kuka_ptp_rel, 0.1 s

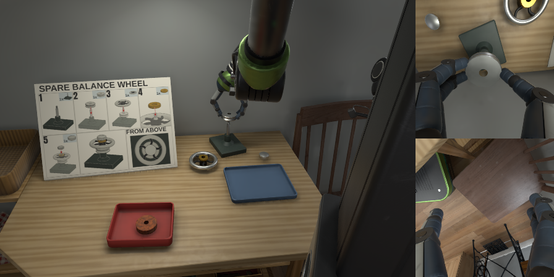R joints -20 38 40 14 -116 22, 566 -20 119, 0 0 -100, 100 0 0, 126, tips 0 -75 146, 12 74 147, -12 74 147. L joints 15 28 62 -40 -91 -88, 593 433 143, 0 0 -100, -30 95 0, 45, tips 0 31 144, 12 -32 146, -12 -32 146. Torso joints 721. Base. Camera -332 151 640, 79 31 -53, 37 -93 2

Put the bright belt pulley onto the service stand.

L: PTP_REL {A1 0.16, A2 -0.23, A3 -0.24, A4 0.40, A5 0.76, A6 0.41}
L: GRIP(30.7)
